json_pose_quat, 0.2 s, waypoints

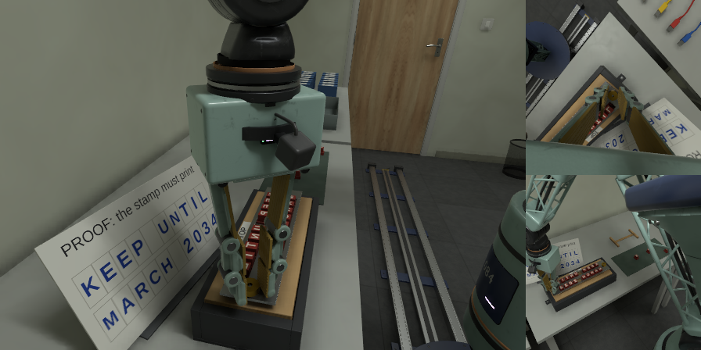R 586 311 109, -1 0 -100, 82 58 -1, 25. Base. Camera 512 624 413, 18 -88 -43, -98 -21 3
{"arm": {"position": [0.586, 0.311, 0.109], "rotation": [0.004, -0.461, -0.887, 0.001], "gripper": 0.025}, "base": [0.000, 0.000, 0.000]}

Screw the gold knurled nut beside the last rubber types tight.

{"arm": {"position": [0.590, 0.313, 0.108], "rotation": [-0.002, -0.608, -0.794, -0.001], "gripper": 0.018}, "base": [0.000, 0.000, 0.001]}
